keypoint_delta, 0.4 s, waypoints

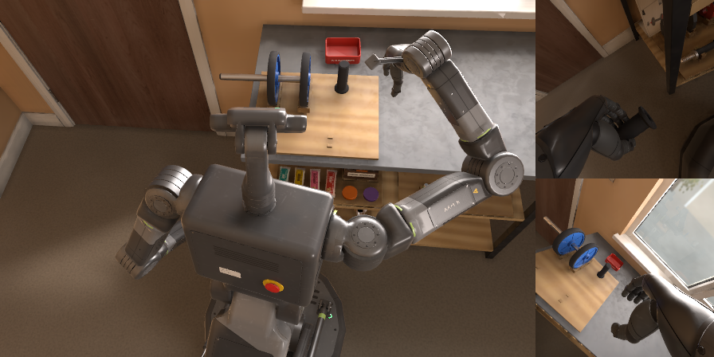R 246 889 765, 0 100 0, -7 0 100, 52, tips 15 13 124, 21 80 125, 4 80 125, -13 81 122, -28 83 109. L -319 1626 685, 7 96 -27, 5 -27 -96, 27, tips 15 -25 124, 21 -67 125, 4 -66 125, -12 -66 122, -27 -63 109. Base. Camera 1967, -6 87 49, 100 7 0

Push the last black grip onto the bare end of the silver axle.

R500500502500500504500500496t500500500i500500500m500500500r500499500l500500500 L498501500501503514503496486t501471490i499515495m500509497r500504499l499500500 B512440558
